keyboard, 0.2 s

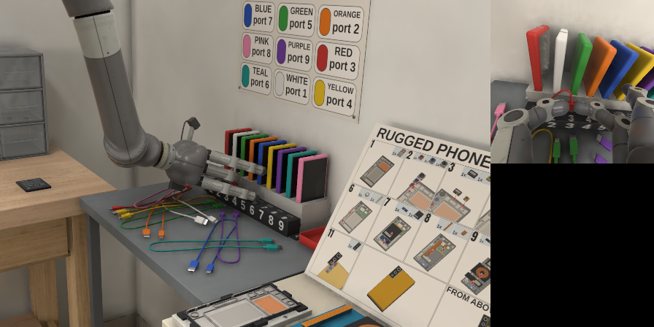R -15 408 1247, 80 38 47, 55 -14 -82, 7, tips 0 -18 158, 30 97 175, 0 13 160, -30 95 176. Base. Camera 473, 1 29 96, 100 -4 0

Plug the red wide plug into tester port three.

> f3 x7
